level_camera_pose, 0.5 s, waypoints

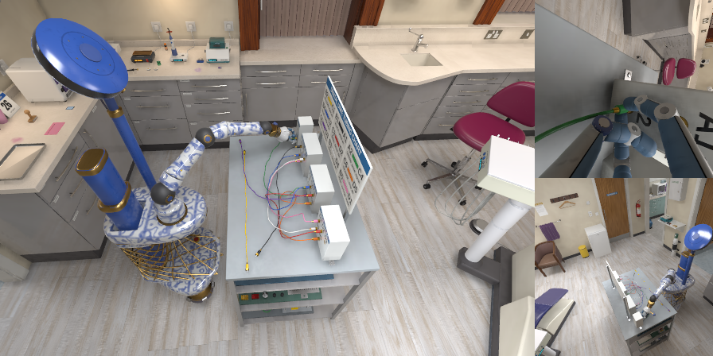R 178 1025 1211, 70 60 38, 71 -65 -29, 17, tips 0 28 102, 12 1 145, -10 1 144. Base. Camera 1968, 1 75 66, 100 -2 0
R544756553570560538571435471017t500500500i500500500m500500500 B500500500

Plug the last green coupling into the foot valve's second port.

R544756552571560537571435471031i510505499m490505499 B500500501
